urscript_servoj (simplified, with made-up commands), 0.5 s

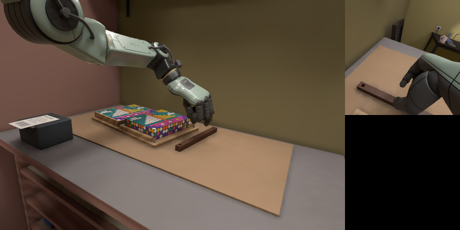R joints 16 23 62 -43 -78 111, 612 -305 80, 26 -17 -95, -42 -91 4, 15, tips 20 32 148, 21 80 150, 8 52 90, -13 48 80. Torso joints 820. Base. Camera -70 -377 296, 93 23 -28, 25 -97 4
servoj([0.2830, 0.3929, 1.0906, -0.7485, -1.3529, 1.9363])
rq_move(222)
set_thumb([0.020, 0.032, 0.148])
set_index([0.021, 0.080, 0.150])
set_middle([0.008, 0.052, 0.090])
set_ring([-0.013, 0.048, 0.080])
set_torso([0.820])
set_base([0.000, 0.000, 0.0000])

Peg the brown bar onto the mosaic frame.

servoj([0.2820, 0.4312, 0.8986, -0.7781, -1.2419, 2.0481])
rq_move(223)
set_thumb([0.019, 0.032, 0.148])
set_index([0.020, 0.081, 0.150])
set_middle([0.008, 0.052, 0.089])
set_ring([-0.013, 0.049, 0.080])
set_base([0.000, 0.000, 0.0002])
